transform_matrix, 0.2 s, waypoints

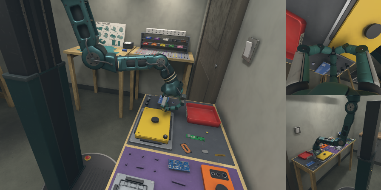R 476 96 886, 0 0 -100, -100 -3 0, 11, tips 0 -14 136, 12 7 136, -11 7 136. Base. Camera 463 -559 1305, -16 86 -48, 98 21 6
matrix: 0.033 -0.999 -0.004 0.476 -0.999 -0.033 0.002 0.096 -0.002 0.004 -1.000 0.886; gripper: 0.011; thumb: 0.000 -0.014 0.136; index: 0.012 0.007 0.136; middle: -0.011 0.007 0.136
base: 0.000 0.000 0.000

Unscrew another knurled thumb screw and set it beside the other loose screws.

matrix: 0.026 -1.000 -0.003 0.454 -1.000 -0.026 0.000 0.121 0.000 0.003 -1.000 0.900; gripper: 0.000; thumb: 0.000 -0.009 0.133; index: 0.003 0.000 0.130; middle: -0.004 0.002 0.129
base: 0.000 0.000 0.001
